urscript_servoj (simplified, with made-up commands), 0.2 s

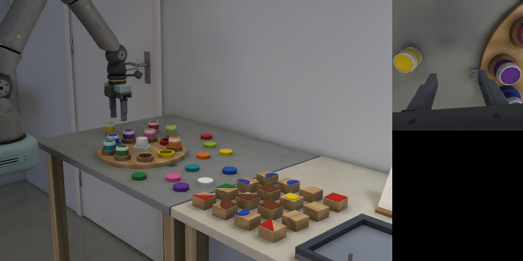R joints -7 26 -4 117 3 37 1, 485 24 91, 0 0 -100, 0 -100 0, 58. Torso joints 526. Camera -478 -1511 522, 63 73 -26, 75 -66 0
servoj([-0.1202, 0.4591, -0.0766, 2.0459, 0.0522, 0.6409, 0.0088])
rq_move(121)
set_torso([0.526])

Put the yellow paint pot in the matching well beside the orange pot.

servoj([-0.2129, 0.4902, -0.0667, 2.0008, 0.0513, 0.6539, 0.1117])
